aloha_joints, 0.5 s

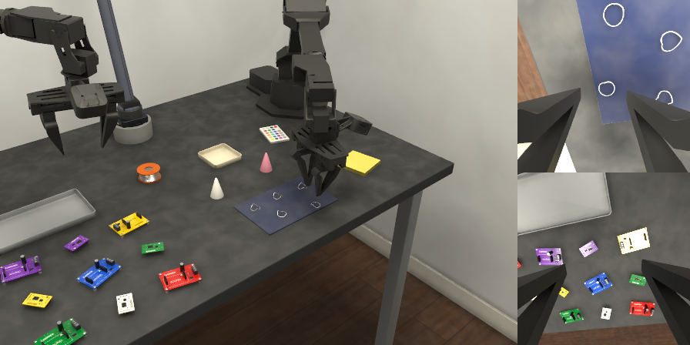R joints 44 11 82 -2 91 46, 353 -198 193, -3 -7 -100, 3 100 -7, 66. L joints 31 38 65 0 76 114, 515 201 56, 2 -1 -100, -99 12 -2, 40. Camera 1190 -355 625, -72 45 -53, 53 85 0
[0.536, 0.663, 1.135, -0.004, 1.322, 1.986, 0.61, 0.764, 0.186, 1.438, -0.033, 1.586, 0.797, 1.00]

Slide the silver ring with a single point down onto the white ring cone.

[0.522, 0.679, 1.201, -0.003, 1.255, 2.008, 0.56, 0.764, 0.186, 1.438, -0.033, 1.586, 0.797, 1.00]
